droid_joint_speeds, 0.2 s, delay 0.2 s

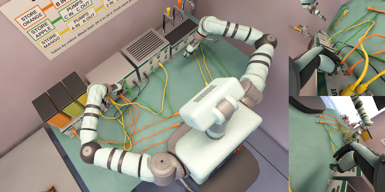R joints 44 84 -28 105 144 -85 -40, 450 -300 148, 12 1 -99, 1 100 1, 20, tips 12 23 104, 18 55 105, 4 55 105. L joints 80 60 -66 87 133 -70 -38, 555 147 114, 12 -1 -99, 1 100 -1, 4, tips 18 -32 104, 18 -46 105, 2 -50 105. Torso joints 210. Base. Camera 51 242 1104, 36 -17 -92, -64 -76 -10

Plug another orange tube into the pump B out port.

[-0.02, 0.02, 0.02, 0.03, 0.00, 0.02, 0.00, 0.75, 0.000, 0.000, 0.000, 0.000, 0.000, 0.000, 0.000, 0.000, 0.000, 0.00, 0.03, 0.00, 0.05, -0.01, 0.01, 0.02, 0.72, -0.007, 0.016, 0.000, -0.001, -0.008, 0.001, 0.000, 0.000, 0.000, 0.000, 0.000, 0.000, 0.00]
